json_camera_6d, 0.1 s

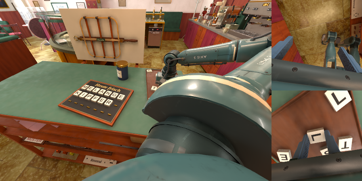R 162 17 587, 0 77 64, -95 -20 24, 37. L -430 306 -19, 0 77 64, 57 -53 63, 110. Base. Head -55 40. Camera 412, 0 -77 -64
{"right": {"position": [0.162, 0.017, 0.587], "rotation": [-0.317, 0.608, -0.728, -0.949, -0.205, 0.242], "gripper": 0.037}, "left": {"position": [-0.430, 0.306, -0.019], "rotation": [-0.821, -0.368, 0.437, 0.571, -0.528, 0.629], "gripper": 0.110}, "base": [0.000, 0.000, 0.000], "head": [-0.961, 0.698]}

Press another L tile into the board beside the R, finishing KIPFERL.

{"right": {"position": [0.161, 0.009, 0.579], "rotation": [-0.321, 0.607, -0.727, -0.947, -0.207, 0.245], "gripper": 0.027}, "left": {"position": [-0.430, 0.306, -0.019], "rotation": [-0.821, -0.367, 0.437, 0.571, -0.528, 0.629], "gripper": 0.110}, "base": [0.000, 0.000, 0.000], "head": [-0.961, 0.698]}
